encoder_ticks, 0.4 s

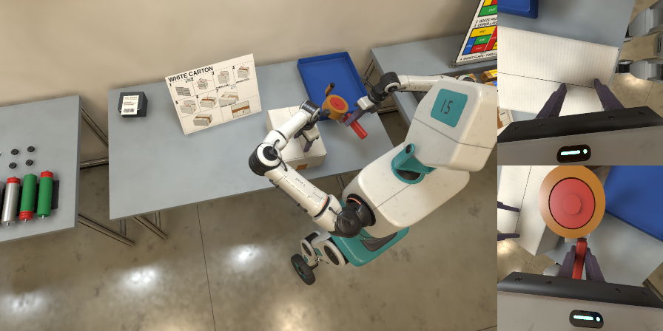R joints 85 61 -79 124 -85 80 63, 395 -177 165, 9 28 -96, 0 -96 -28, 22. L joints 107 25 -109 101 -75 72 -20, 435 61 137, 0 -8 -100, -100 3 0, 70. Torso joints 398. Base. Camera 25 613 1264, 35 -23 -91, -53 -85 1
3019,2746,1152,3456,1080,2960,2764,22,3269,2330,808,3203,1194,2864,1823,70,398,0,0,2048

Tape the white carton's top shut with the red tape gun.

3051,2690,1207,3242,1218,2893,2825,0,3262,2331,802,3204,1186,2854,1824,70,399,0,0,2048
